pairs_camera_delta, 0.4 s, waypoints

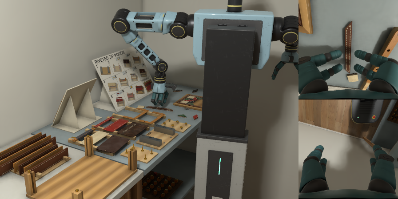R 695 -112 1832, 0 94 35, -96 -9 25, 112, tips 19 -66 131, 19 66 131, -19 66 131, -19 -66 131. L 57 33 1942, 1 94 35, -34 33 -88, 24, tips 19 20 109, 19 -21 109, -19 -21 109, -19 21 109. Base. Camera 739, 0 -94 -35

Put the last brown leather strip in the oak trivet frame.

R: rotation rx=+0.0 ry=+0.0 rz=+0.0 thumb thumb_x=+0 thumb_y=+0 thumb_z=+0 index index_x=+0 index_y=+0 index_z=+0 middle middle_x=+0 middle_y=+0 middle_z=+0 ring ring_x=+0 ring_y=+0 ring_z=+0 | L: position x=+0 y=+7 z=+3 rotation rx=+0.4 ry=+0.3 rz=+0.7 grip=-5 thumb thumb_x=+0 thumb_y=-3 thumb_z=-2 index index_x=+0 index_y=+4 index_z=-2 middle middle_x=+0 middle_y=+4 middle_z=-2 ring ring_x=+0 ring_y=-4 ring_z=-2 | base forward=+0 left=+0 turn_left=+0.0
